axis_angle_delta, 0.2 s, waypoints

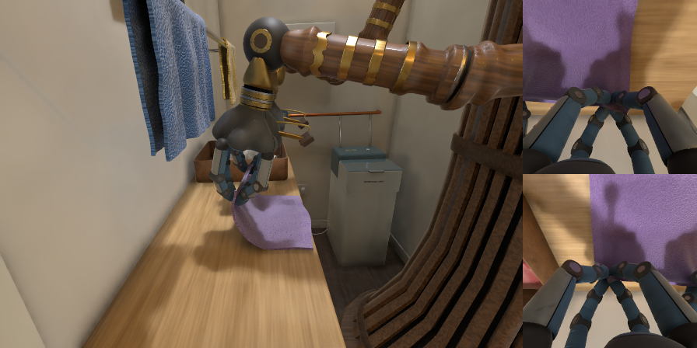R 588 -17 970, 26 0 -97, 68 71 18, 9, tips 0 -16 176, 14 -2 176, -1 13 175, -15 0 176. L 602 148 970, 26 0 -97, -69 70 -19, 8, tips 0 16 177, 14 3 176, -1 -11 174, -11 -1 173. Base. Camera 534 632 1202, 3 -93 -36, -100 -2 -3

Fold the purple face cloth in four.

right position: 0.0 0.0 0.0; gripper: 0.0; thumb: 0.0 0.6 -0.3; index: -1.2 0.2 -0.7; middle: 0.1 -0.9 -0.5; ring: 1.1 0.0 -0.6
left position: 0.0 0.0 0.0; rotation: 0.86 -0.27 0.43 0.3; gripper: 0.0; thumb: 0.0 -0.8 -0.5; index: -1.3 -0.3 -0.8; middle: 0.1 1.0 -0.5; ring: 0.8 0.1 -0.4
base: 0.0 0.0 0.0
